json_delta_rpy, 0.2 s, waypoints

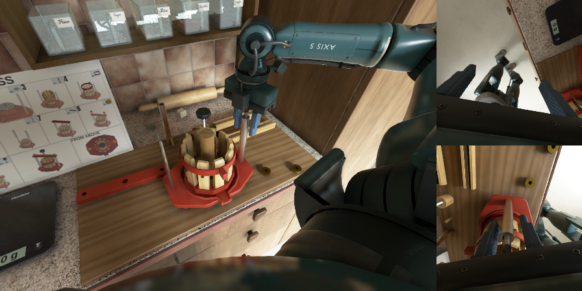R 367 -349 1083, 1 1 -100, -98 -19 -1, 36. L 282 281 1244, 0 0 -100, 65 -76 0, 110. Base. Head -38 45. Camera 94 -50 1410, 56 -44 -70, -61 -79 0

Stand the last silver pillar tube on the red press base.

{"right": {"position": {"x": 0.0, "y": 0.0, "z": 27.0}}, "left": {"position": {"x": 0.0, "y": 0.0, "z": -0.1}}}
